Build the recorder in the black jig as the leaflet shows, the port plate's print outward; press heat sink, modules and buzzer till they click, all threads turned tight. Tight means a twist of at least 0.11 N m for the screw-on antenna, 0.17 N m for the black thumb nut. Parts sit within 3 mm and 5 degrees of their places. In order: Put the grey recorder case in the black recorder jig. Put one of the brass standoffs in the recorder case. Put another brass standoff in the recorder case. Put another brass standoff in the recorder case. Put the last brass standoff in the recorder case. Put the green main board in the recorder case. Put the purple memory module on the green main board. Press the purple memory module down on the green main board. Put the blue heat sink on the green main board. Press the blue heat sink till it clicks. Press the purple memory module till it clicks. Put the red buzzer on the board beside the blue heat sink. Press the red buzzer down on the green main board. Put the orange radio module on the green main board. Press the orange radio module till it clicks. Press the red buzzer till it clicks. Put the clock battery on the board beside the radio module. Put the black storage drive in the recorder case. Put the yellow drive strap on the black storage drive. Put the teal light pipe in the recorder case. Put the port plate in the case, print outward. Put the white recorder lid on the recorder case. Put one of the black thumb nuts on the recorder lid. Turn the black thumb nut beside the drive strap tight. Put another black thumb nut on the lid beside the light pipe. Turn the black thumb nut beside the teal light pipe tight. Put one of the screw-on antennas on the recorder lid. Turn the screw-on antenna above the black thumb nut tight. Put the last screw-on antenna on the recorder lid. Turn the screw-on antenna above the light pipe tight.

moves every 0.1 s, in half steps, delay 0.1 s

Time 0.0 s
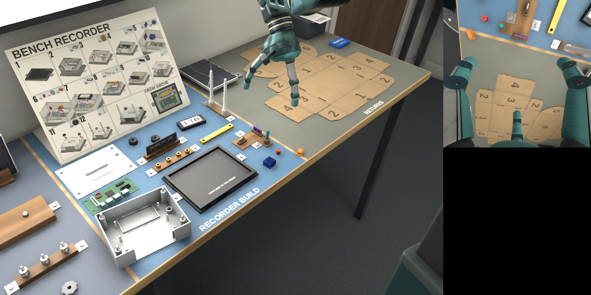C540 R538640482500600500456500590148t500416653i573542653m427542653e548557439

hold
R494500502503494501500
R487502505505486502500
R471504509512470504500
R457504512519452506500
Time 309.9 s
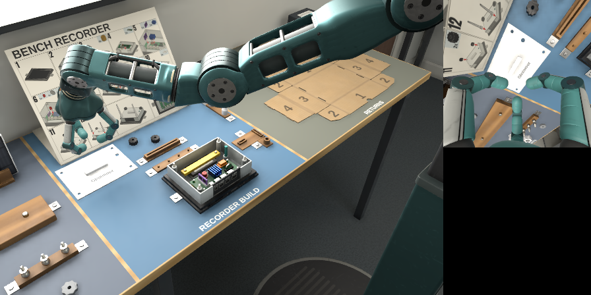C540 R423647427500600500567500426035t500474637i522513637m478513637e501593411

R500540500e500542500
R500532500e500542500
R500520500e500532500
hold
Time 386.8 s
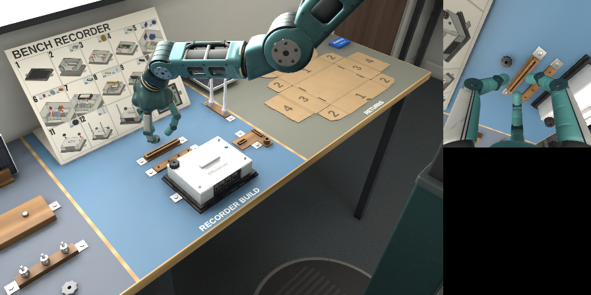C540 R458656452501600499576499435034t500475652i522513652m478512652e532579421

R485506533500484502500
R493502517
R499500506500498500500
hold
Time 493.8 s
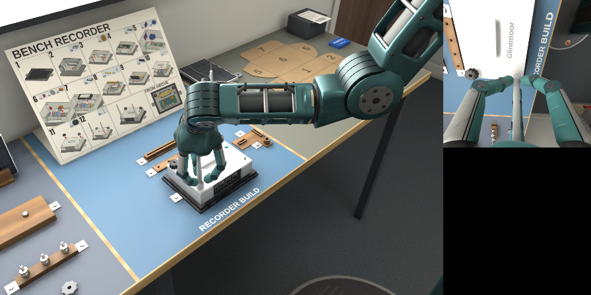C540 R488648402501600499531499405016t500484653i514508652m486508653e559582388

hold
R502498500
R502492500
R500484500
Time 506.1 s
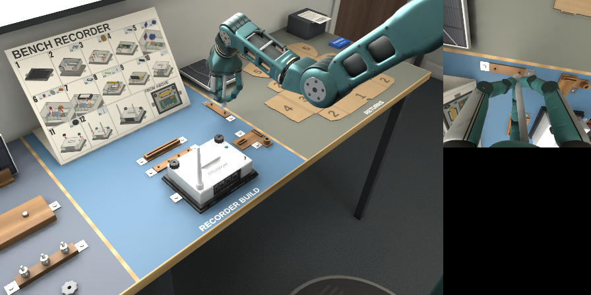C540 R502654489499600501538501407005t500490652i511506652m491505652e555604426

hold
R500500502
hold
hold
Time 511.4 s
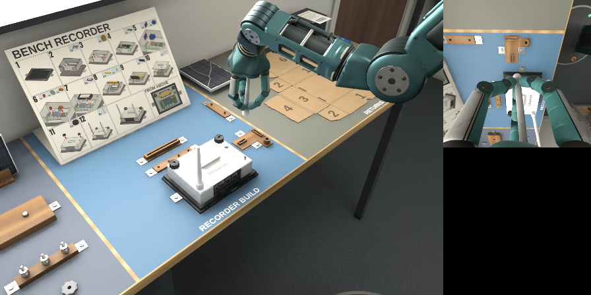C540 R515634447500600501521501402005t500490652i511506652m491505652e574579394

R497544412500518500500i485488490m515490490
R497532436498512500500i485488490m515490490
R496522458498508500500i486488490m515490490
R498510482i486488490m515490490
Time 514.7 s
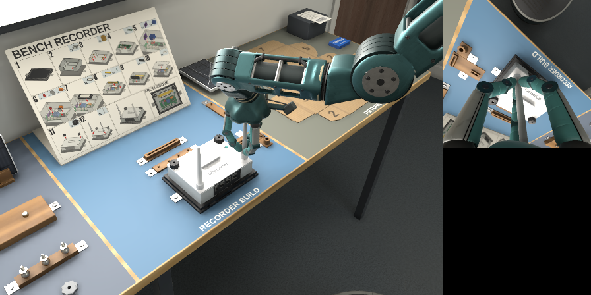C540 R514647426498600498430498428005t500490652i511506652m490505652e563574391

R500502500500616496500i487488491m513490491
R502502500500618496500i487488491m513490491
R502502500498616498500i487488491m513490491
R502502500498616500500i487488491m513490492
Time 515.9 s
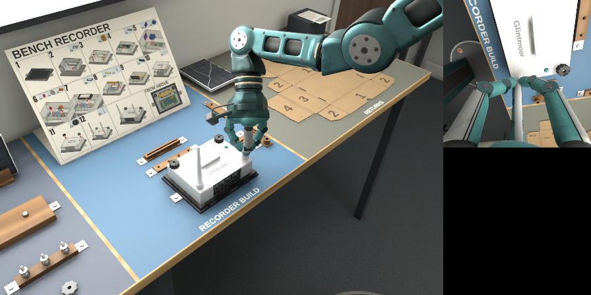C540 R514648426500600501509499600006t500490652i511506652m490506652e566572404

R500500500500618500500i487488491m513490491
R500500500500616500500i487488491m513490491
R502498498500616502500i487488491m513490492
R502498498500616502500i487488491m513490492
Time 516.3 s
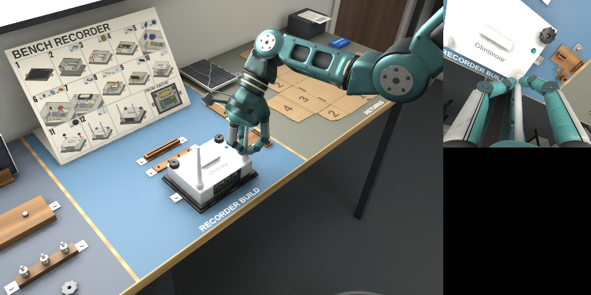C540 R514648426501600500579499561006t500490652i511506652m490506652e579580396

R502498498500612500500i487488491m513490492
R502500498502606500500i487488491m513490492
R500500498502574502500i487488491m513490491
Rt500512494i487488491m513490491
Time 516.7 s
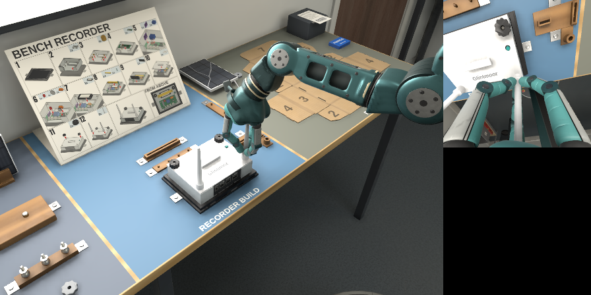C540 R514648426500600499599500487006t500490652i511506652m491505652e586584387

Ri487488491m512490492
R502500500502500498500i487488491m512490492
Ri487488491m512490492
R502500498i487488491m512490492
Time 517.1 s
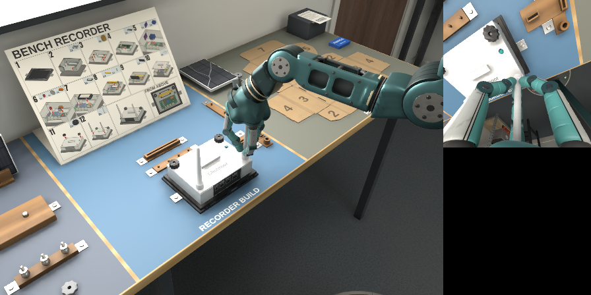C540 R514648426499600499596501473006t500490652i511506652m491505652e587585386

Rt500510495i489490493m510492493
Rt500504498i495495497m504496497
Rt500499500i500500499m499500500
Rt500499500i501500500
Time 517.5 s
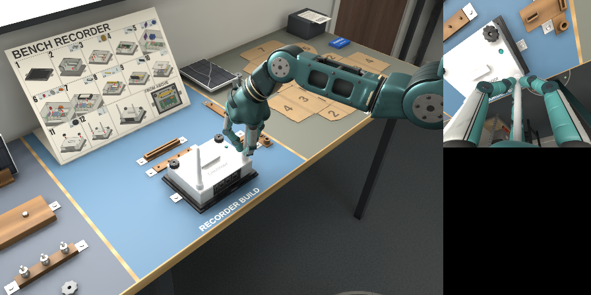C540 R514648426499600500596501472007t500489653i511507652m490506652e587585386

Rt500499500i501501500m499501500
Rt500498500i501501500m498501500
Rt500497499i502501499m497502500
Ri502501499
Rt500498500m498501500
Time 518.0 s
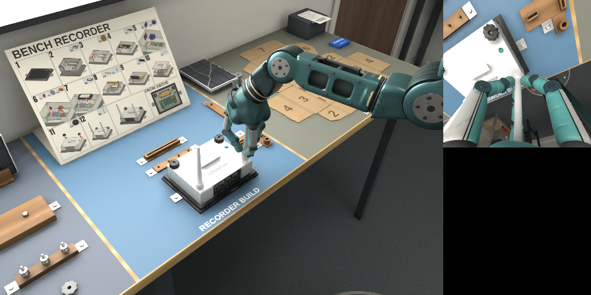C540 R514648426499600500596501473013t500486653i514508652m488507652e587585386

Rt500498500i500500501
R500500500500498500500m499501500
R500498500500468498500t500499500
R502498500500430498500
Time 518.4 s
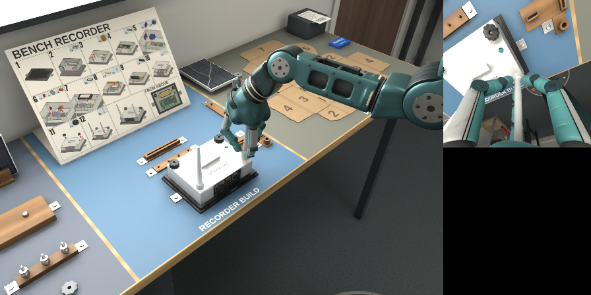C540 R514648426500600500597500475017t500483652i515509653m486508652e587585386

R500498502500400500500
R500498502498390500500
R498498502498384500500
R498498502500382502500
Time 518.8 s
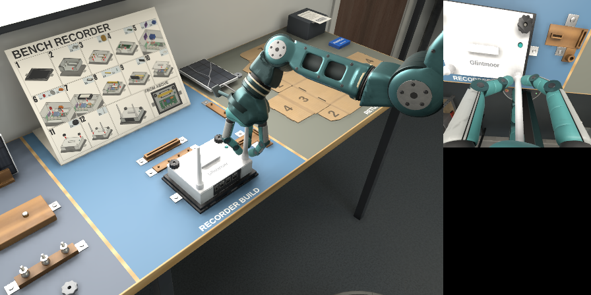C540 R515647426501600500591499542017t500483652i515508653m486508652e583583391

R498500502500382502500
R500500500500382500500
R500500500500382498500
R500500500500382498500
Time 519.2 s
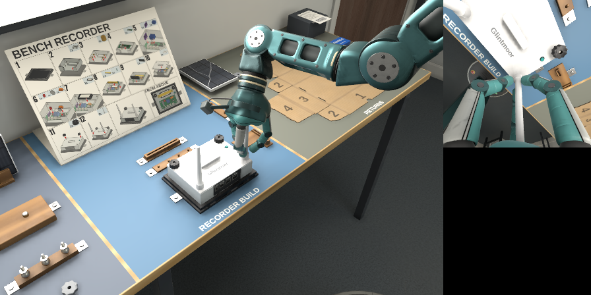C540 R515647426500600501530500595017t500483652i515508653m486508652e572576401

R498498500498382498500
R498498500498382500500
R498498500500382500500
R500500498500382500500
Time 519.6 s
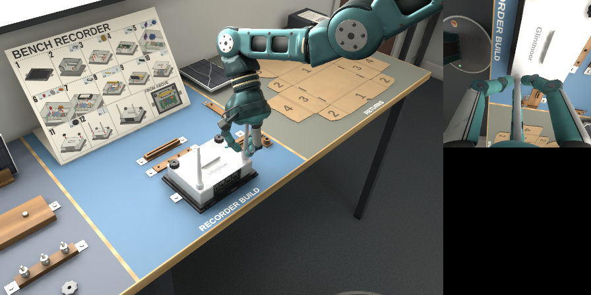C540 R514647426500600500450500586017t500483652i515508653m486508652e558565407

R500498496500384500500
R500500498500384500500
R500500498500382498500
R500500500502382500500
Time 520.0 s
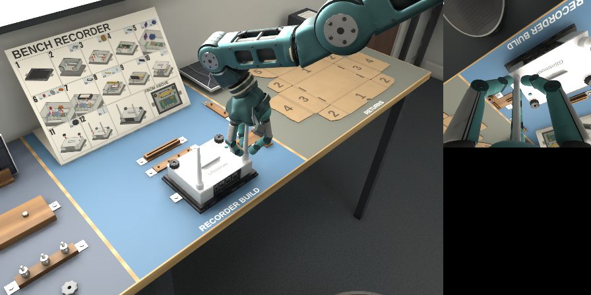C540 R514647426499600500402499522017t500483652i515508653m486508652e551561404

R502500500502384500500
R502500500500382500500
R500500500500382500500
R502500498502382500500
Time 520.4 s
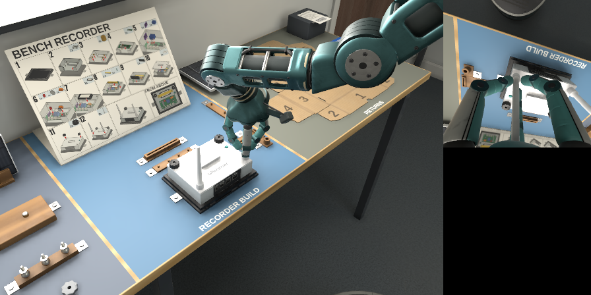C540 R514647426500600499418499442017t500483652i515508653m486508652e558570394

R502500498502384500500
R502500500500384500500
R502502500500384500500
R502502500500382500500
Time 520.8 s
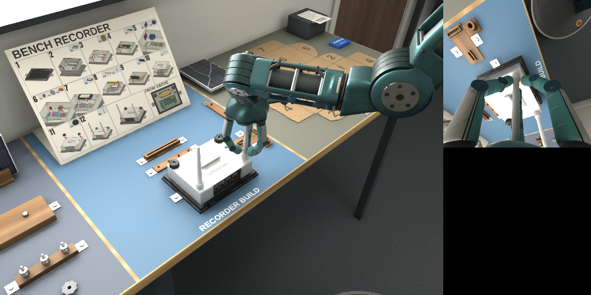C540 R514647426500600499487499401017t500483652i515508653m486508652e571580387

R502500500500384500500
R502500500500390502500
R500500502500408502500
R500500502502448502500
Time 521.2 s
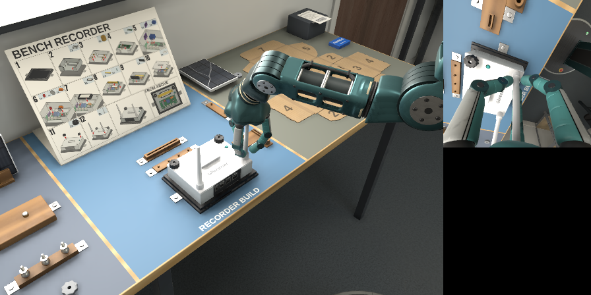C540 R514647425500600499561499421017t500483652i515508653m486508652e584584384

hold
R500500500500498500500
hold
hold
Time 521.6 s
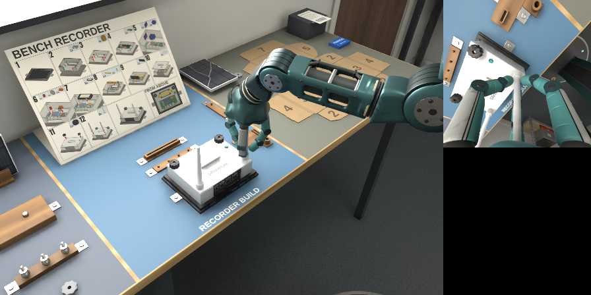C540 R514647426500600500572500431017t500483652i515508653m486508652e586585384

Rt500504500i496498500m504498500
Ri495497500
Rt500505500i495497500m504498500
Rt500505500i499499499m504497500
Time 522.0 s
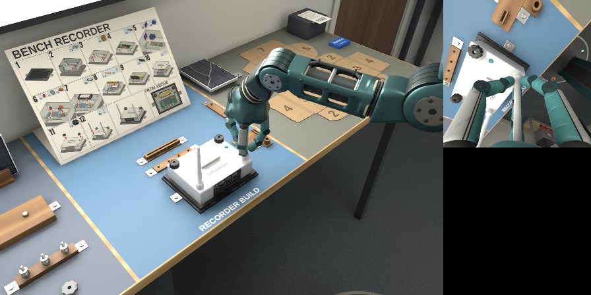C540 R514647426500600500572500431010t500486652i512507653m489507652e586585384

Rt500499500m504498500
Rm505497500
Rt500505498i493496497m504497497
Rt500510496i488493494m509495494
R502502500500516500500t500511496i487492494m510494493
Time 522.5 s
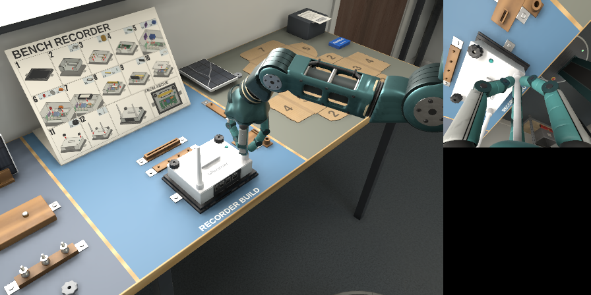C540 R514647426500600500572500431007t500487653i512507653m492505653e586585384

R502502500500554500500
R502502500500588498500
R502502500500608498500t500510495i487493493m511494493
R502502500500616498500t500512494i486492491m512493492
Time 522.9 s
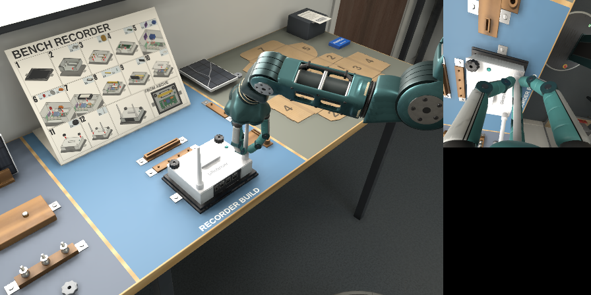C540 R514647426500600500537500407006t500488653i510506653m492505652e583584384

R504502500500618500500t500513493i484491490m513492491
R504502500500618500500m514492491
R504502498500618498500
R504502498500618498500
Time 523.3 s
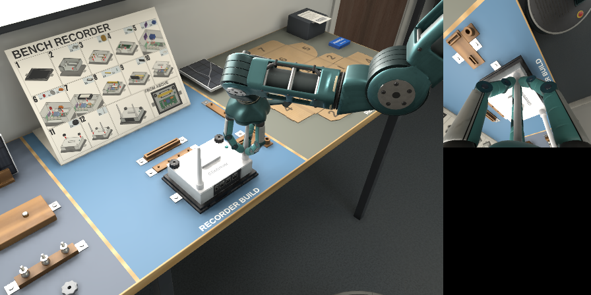C540 R514647426499600500457500410005t500488653i510506653m492505652e570579387

R502504498500618498500
R502504498498618498500
R502504496498618500500
R502504496498618500500
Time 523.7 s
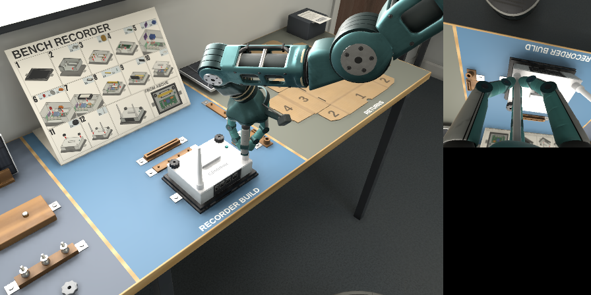C540 R514647426500600500404500471005t500488652i510506653m492505652e556569395

R502504496498616500500i484492490m513493492
R501504494498618500500i484492490
R501504494498618500500i483492490
R500504496498618502500i483492490
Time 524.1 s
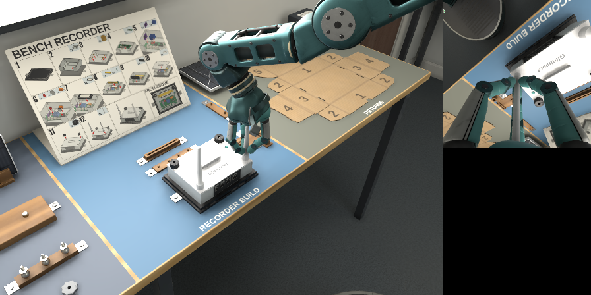C540 R515647426501600501414500550005t500489652i510506652m492505652e550559405

R500504496498618502500i483492490m514492491
R499504494498618502500i483492490
R499504494500618502500i483492490
R499504494500620502500i482493490
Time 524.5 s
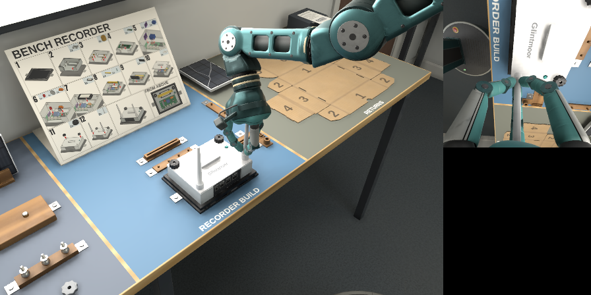C540 R515647426501600500478500598005t500489652i511506652m492505652e559566407

R500504496500620502500i482493490
R500504496500620502500i482493490m513493492
R498504496500618502500t499512494i482493490
R498504496502618502500i482493490
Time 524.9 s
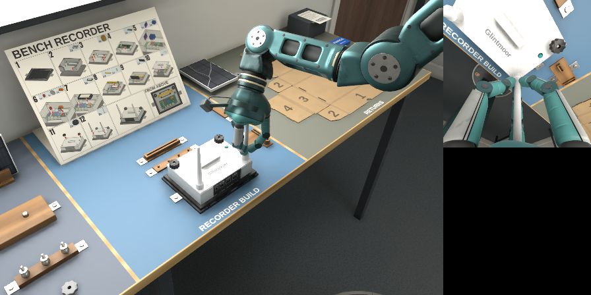C540 R515647426502600500557499582005t500489652i511506652m492505652e573576401

R500504496502618502500i482493490
R500504498502618502500i482493490
R500504498502612502500i481493490m512493493
R500504498504604502500t499513493i482493490
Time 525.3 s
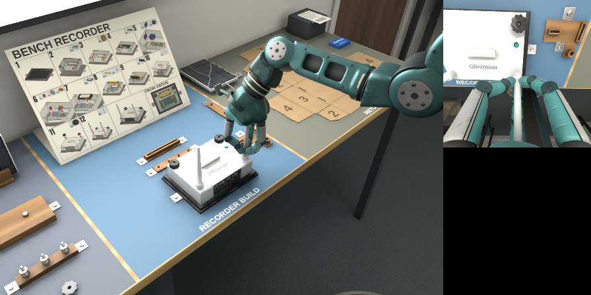C540 R515648426501600499599499514005t500489652i511506652m492504652e583583391

R500502498502572502500t499513493i481493490
R500502500502532504500t499513493i481493490m512494493
R500502500502508502500t499513493i481493489
Rt499513493i481493489
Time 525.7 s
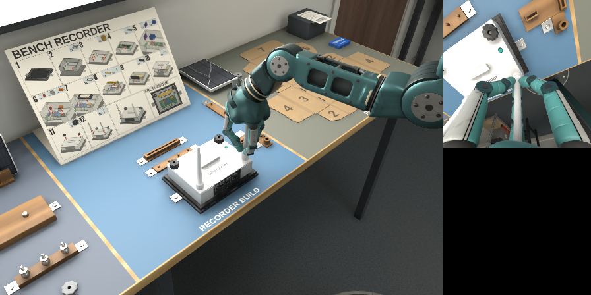C540 R514648426500600499596500473005t500488652i511506653m492504652e587585386

Rt499513493i481493489
Rt499511494i484494491m510495494
Rt500505498i493498497m504498498
Rt500499500i501500500m499500500
Rt500499500
Rt500498500i501501500m499501500
Rt500498500i502501500m498501500
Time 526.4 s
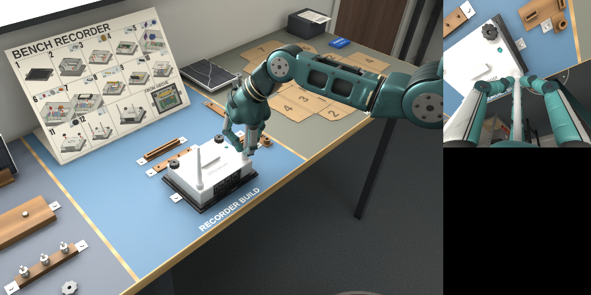C540 R515648426500600499596499473009t500486653i512507653m491505652e587585386

Rt500497500i503502500m497502500
hold
Ri501501500m497502500
hold
R500500500500498500500m498501501
